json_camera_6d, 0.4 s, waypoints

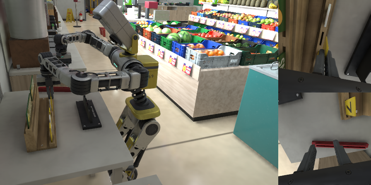R -491 -134 1479, -5 91 41, -93 11 -34, 41. L -469 21 1214, -5 91 41, 94 -10 34, 4. Base. Camera 677, 5 -91 -41
{"right": {"position": [-0.491, -0.134, 1.479], "rotation": [0.352, 0.401, -0.846, -0.935, 0.106, -0.339], "gripper": 0.041}, "left": {"position": [-0.469, 0.021, 1.214], "rotation": [-0.347, -0.397, 0.850, 0.937, -0.102, 0.335], "gripper": 0.004}, "base": [0.000, 0.000, 0.000]}

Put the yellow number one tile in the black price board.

{"right": {"position": [-0.560, -0.058, 1.412], "rotation": [0.352, 0.399, -0.847, -0.935, 0.098, -0.342], "gripper": 0.035}, "left": {"position": [-0.337, -0.001, 1.176], "rotation": [-0.347, -0.397, 0.850, 0.937, -0.102, 0.335], "gripper": 0.000}, "base": [0.000, 0.000, 0.000]}
